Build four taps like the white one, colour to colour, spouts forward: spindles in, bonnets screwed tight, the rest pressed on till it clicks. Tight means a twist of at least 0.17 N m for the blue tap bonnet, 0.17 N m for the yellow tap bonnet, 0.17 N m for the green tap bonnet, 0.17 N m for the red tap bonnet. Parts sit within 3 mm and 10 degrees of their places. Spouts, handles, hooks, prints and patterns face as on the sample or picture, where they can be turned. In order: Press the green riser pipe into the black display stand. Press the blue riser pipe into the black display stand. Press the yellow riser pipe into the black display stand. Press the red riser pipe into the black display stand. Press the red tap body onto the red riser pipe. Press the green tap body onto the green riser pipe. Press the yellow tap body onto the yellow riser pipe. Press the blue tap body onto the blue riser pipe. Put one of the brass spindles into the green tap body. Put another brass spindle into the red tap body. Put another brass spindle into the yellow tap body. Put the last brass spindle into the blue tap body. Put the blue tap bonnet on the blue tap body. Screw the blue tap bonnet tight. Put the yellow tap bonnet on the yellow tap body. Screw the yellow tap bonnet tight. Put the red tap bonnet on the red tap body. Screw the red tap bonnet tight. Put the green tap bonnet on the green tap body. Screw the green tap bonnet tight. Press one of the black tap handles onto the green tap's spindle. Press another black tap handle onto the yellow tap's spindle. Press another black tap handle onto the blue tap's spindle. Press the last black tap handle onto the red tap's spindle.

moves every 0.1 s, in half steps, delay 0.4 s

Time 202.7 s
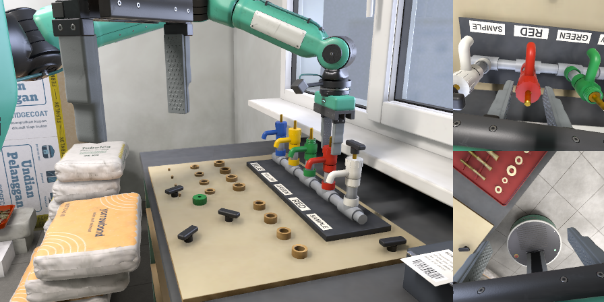C517 R480519331500600499459499409110e415474264 L556564462499600500481500598043e478475501

L411502508500490500500
L389532509500486500500
L380548511500484502500
L379556508500482502500
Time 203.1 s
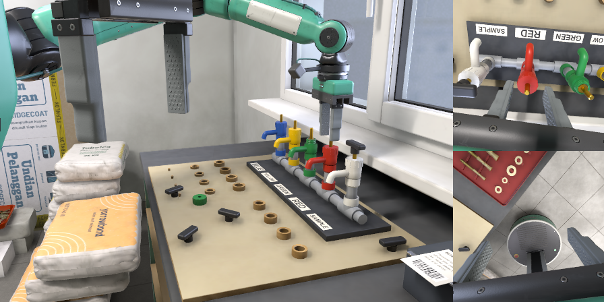C517 R480519331500600499459499409110e415474264 L554555462500600500481500598043e474472504

L381558509500482502500
L380558511500482502500
L383556509500484502500
L385556505500484502500e415662546
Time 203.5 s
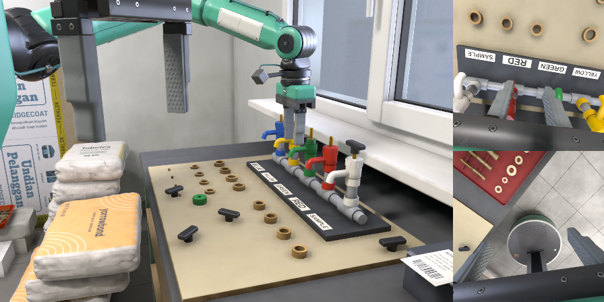C517 R480518331500600499459499409110e415474264 L532560464501600500472500596043e461476520

L387558507502484502500e409650529
L393556510502486502500e410612515
L415548506500490500500
L437540504500494500500
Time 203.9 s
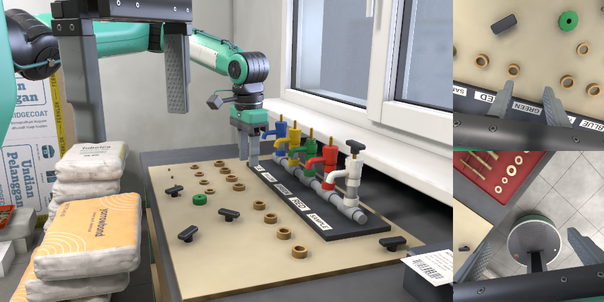C517 R480519331500600499459499409110e415474264 L506573466501600499459501591043e445500535

L464528503
L484518502
hold
L496500500
